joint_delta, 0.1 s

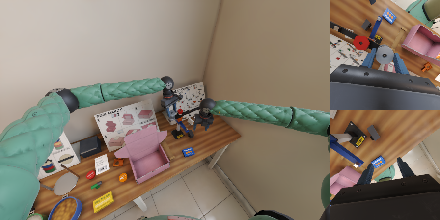R joints 65 59 -87 118 -111 80 68, 636 -283 203, 0 0 -100, -13 -99 0, 66. L joints 77 22 -89 96 91 -80 111, 714 -94 288, -20 -17 -96, -63 78 -1, 49. Torso joints 860. Base. Camera 148 -9 863, 72 -5 -69, -7 -100 0

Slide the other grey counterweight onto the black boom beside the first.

L496499498498496503499490 B500500500
